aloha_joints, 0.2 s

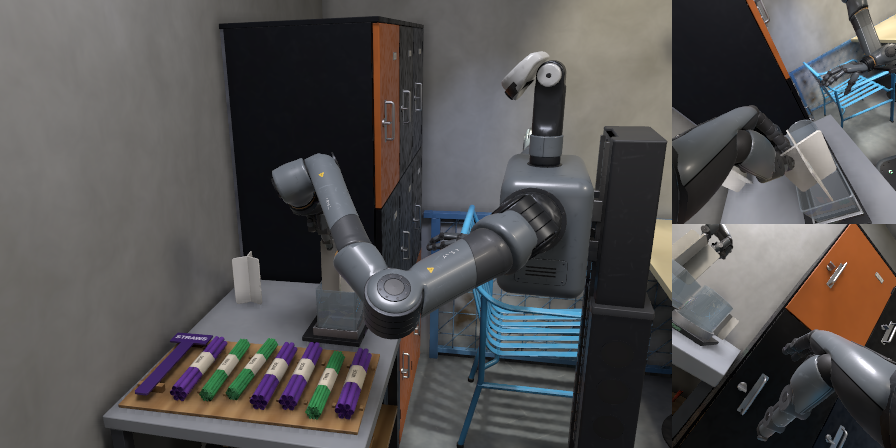R joints -20 102 -67 137 -89 -85 145, 292 -271 62, 78 1 -62, 62 0 78, 96, tips 17 -13 122, 29 106 123, 6 107 125, -18 107 121. L joints 48 57 -22 113 107 -82 -17, 501 93 231, -15 -16 -98, -20 97 -13, 0, tips 17 -38 123, 24 -54 125, 6 -52 124, -14 -42 57. Torso joints 605. Base. Camera 74 1252 663, 32 -90 -30, -95 -32 -4
[0.834, 0.992, -0.388, 1.979, 1.868, -1.424, -0.288, 0.00, 0.017, -0.038, 0.123, 0.024, -0.054, 0.125, 0.006, -0.052, 0.124, -0.014, -0.042, 0.057, -0.344, 1.777, -1.178, 2.392, -1.552, -1.488, 2.539, 1.00, 0.017, -0.013, 0.122, 0.029, 0.106, 0.123, 0.006, 0.107, 0.125, -0.018, 0.107, 0.121, 0.605, 0.000, 0.000, 0.000]

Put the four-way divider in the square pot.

[0.832, 0.933, -0.432, 1.910, 1.886, -1.480, -0.449, 0.00, 0.018, -0.049, 0.119, 0.024, -0.048, 0.122, 0.006, -0.048, 0.122, -0.013, -0.042, 0.057, -0.344, 1.777, -1.178, 2.392, -1.552, -1.487, 2.540, 1.00, 0.017, -0.013, 0.122, 0.029, 0.106, 0.124, 0.006, 0.107, 0.125, -0.018, 0.107, 0.121, 0.605, 0.000, 0.000, 0.000]
